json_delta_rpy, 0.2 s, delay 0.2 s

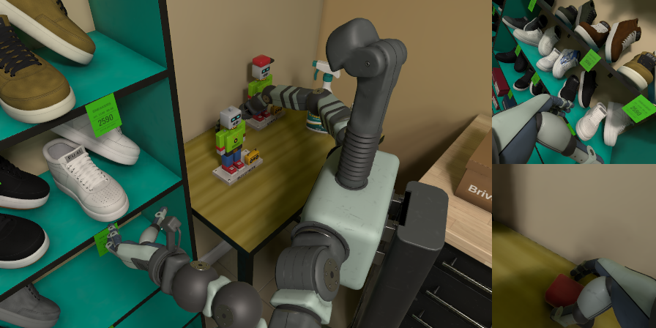R 610 -479 26, 15 47 -87, 95 -31 0, 59, tips 13 3 104, 20 75 105, 6 75 105, -9 34 56. L 375 303 436, 55 -82 -12, -77 -56 30, 81, tips 13 10 103, 18 -89 104, 3 -89 105, -11 -90 102. Base. Camera 8 647 986, 31 -68 -66, -91 -42 1

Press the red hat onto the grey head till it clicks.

{"right": {"position": {"x": -0.3, "y": -0.4, "z": -0.4}}}
